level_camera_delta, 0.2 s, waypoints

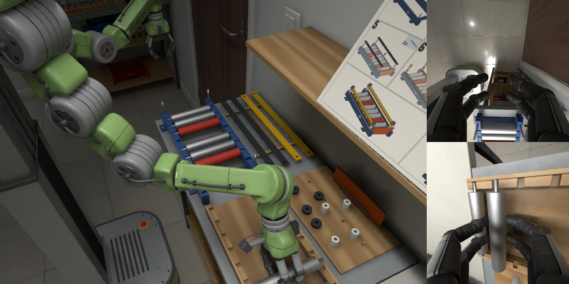R 132 741 325, 14 92 -35, -35 38 86, 25, tips 18 -21 146, 18 20 146, -18 20 146, -18 -21 146. L -253 628 1254, 0 100 0, 92 0 39, 33, tips 18 25 147, 18 -25 147, -18 -25 147, -18 25 147. Base. Camera 799, -3 68 73, 100 5 0

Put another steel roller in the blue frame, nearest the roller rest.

R485481536507500503485t500524489i500466483m500466483r500533483 L500500500500500500501i500500500m500500500r500500500 B500500500
